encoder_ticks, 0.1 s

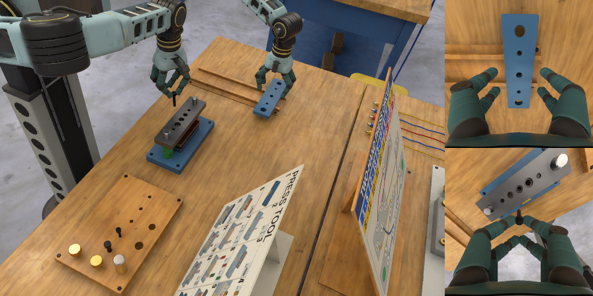R joints 108 11 -104 105 -75 76 30, 368 35 165, 0 0 -100, -52 -86 0, 9, tips 19 -11 131, 19 13 131, -19 7 128, -19 -6 128. L joints 90 40 -107 61 -82 74 21, 587 316 63, 0 0 -100, 100 1 0, 66, tips 19 41 131, 19 -41 131, -19 -41 131, -19 41 131. Torso joints 744. Camera 791 -629 803, -24 62 -74, 90 43 7
3279,2176,868,3237,1195,2916,2395,9,19,-11,131,19,13,131,-19,7,128,-19,-6,128,3068,2499,826,2742,1119,2895,2284,66,19,41,131,19,-41,131,-19,-41,131,-19,41,131,744

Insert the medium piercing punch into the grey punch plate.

3276,2176,865,3239,1190,2911,2396,0,19,-3,127,19,-1,125,-19,1,125,-19,0,126,3068,2501,826,2746,1118,2893,2286,66,19,41,131,19,-42,131,-19,-42,131,-19,41,131,744
